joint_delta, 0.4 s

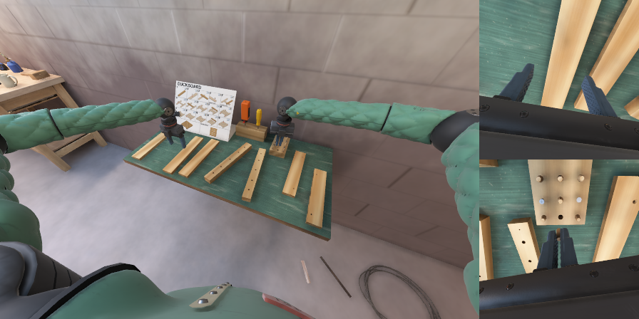R joints 88 30 -100 92 -93 78 -118, 829 -67 95, 0 0 -100, 0 -100 0, 6. L joints 82 68 -94 104 84 -79 25, 730 466 90, 0 0 -100, -20 -98 0, 73. Torso joints 688. Base. Head 11 45. Camera 144 18 648, 68 13 -72, 18 -98 0

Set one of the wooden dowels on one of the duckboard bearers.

R508489488588488497600494 L501500501500501499500500 T498 B500500500 E500500
